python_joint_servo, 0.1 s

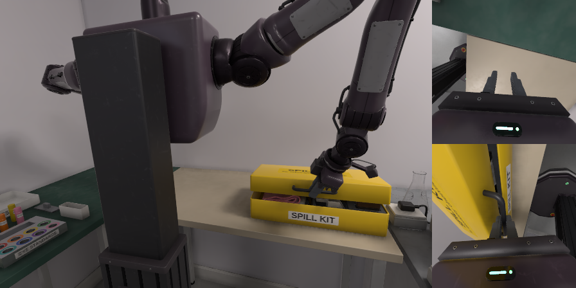R joints 46 129 -111 131 -8 15 -9, 194 -393 138, 40 34 -85, -91 7 -41, 10. L joints 99 70 -123 123 -68 -11 54, 349 290 133, 0 1 -100, 100 6 0, 30. Torso joints 818. Base. Camera -511 -298 450, 94 27 -22, 27 -96 -5
right.servo_j([0.800, 2.251, -1.942, 2.283, -0.136, 0.257, -0.155])
right.gripper.move(0.010)
left.servo_j([1.726, 1.216, -2.144, 2.150, -1.183, -0.187, 0.943])
left.gripper.move(0.030)
torso.move(0.818)
base.move(0.000, 0.000, 0.000)

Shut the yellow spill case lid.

right.servo_j([0.803, 2.241, -1.974, 2.268, -0.110, 0.261, -0.172])
right.gripper.move(0.007)
left.servo_j([1.726, 1.217, -2.144, 2.153, -1.184, -0.189, 0.944])
